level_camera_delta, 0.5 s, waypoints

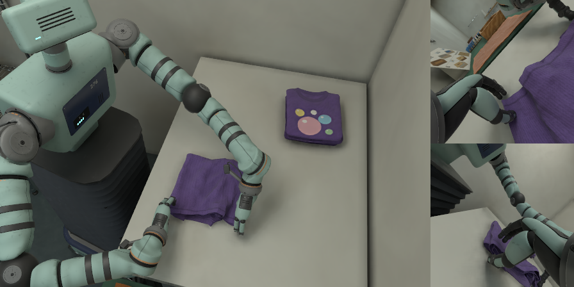R -138 988 516, 16 83 54, 23 -56 79, 38, tips 13 14 104, 18 64 105, 3 64 105. L 77 1002 489, 0 100 0, 21 0 98, 35, tips 13 -15 104, 18 -63 105, 3 -64 105. Base. Camera 1018, 0 79 62, 100 0 0

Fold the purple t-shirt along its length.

R500500500500500500499t500500500i500500500m500500500 L500509500500500500501t500500500i500500500 B500500500
